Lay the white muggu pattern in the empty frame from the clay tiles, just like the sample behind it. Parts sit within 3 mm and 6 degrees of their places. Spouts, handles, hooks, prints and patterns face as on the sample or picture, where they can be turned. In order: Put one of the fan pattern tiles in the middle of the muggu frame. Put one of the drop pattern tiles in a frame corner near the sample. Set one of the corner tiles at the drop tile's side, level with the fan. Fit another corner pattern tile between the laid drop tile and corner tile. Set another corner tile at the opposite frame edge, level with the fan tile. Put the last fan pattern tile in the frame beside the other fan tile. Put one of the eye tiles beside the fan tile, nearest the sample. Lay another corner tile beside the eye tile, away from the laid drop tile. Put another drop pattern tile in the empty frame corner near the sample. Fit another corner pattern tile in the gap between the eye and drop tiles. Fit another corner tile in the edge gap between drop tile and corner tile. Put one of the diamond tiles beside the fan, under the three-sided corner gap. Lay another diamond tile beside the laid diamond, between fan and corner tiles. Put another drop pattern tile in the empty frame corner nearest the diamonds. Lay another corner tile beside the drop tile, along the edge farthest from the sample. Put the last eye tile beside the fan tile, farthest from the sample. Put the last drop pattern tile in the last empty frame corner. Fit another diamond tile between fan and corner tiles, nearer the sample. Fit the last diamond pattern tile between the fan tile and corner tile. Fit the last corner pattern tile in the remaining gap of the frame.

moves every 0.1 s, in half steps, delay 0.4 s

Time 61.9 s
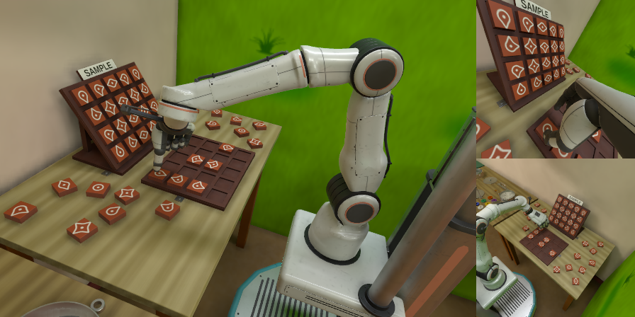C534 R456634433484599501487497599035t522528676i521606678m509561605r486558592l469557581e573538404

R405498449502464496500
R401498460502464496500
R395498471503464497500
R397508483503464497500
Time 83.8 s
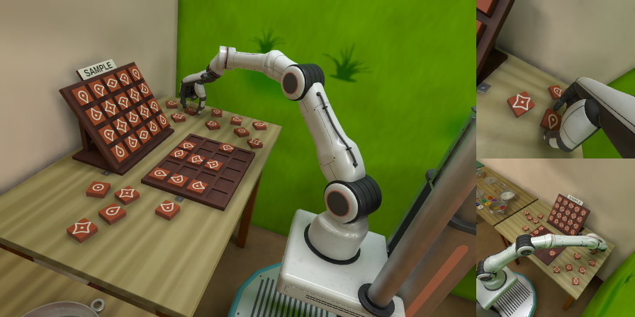C534 R464646559498600502415497553036t521527677i521606678m509562605r486557594l470555585e557568461

R501496499500498500500t500509500i500490499
Rt500512500i500487500
R501498499500498500500t500511500i500489500
R500498497500498500500t500501500i500499500
R501500499500496500500t501505498i501495498m500500498r500500497l501501498
Rt501510497i502490497m500499495r500500496l501501496
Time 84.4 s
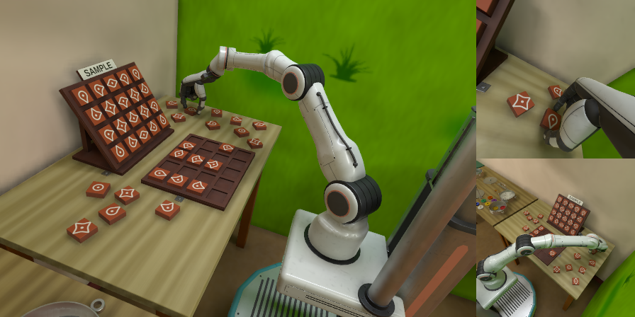C534 R464646559498600502415497552031t521530677i521603678m509562605r486557594l470555585e557568461

R502494496500498500500t501512497i502489497r500500496
R502472496t500513498i501488498m500500495r500500496l501501496
R502448493m500500495r500500496l501501496
R505438473r500500496
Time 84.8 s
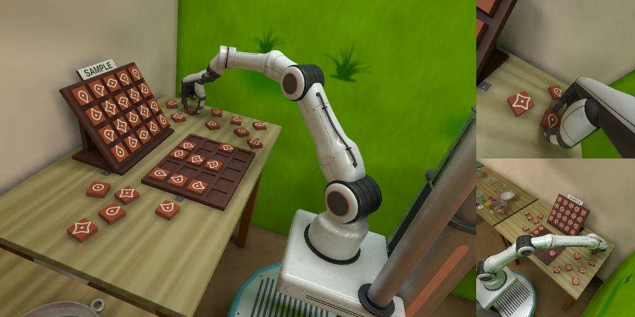C534 R464646559498600502414497550026t521533677i521599678m509562605r486557593l470555584e557569462

R511446444503502500500t501512498m500500496r500501496l500501497
R516460414503498500500m500500496r500501496l500501497
R522470393503490500500
R525486388503486500500m500501496r499501496l500501497
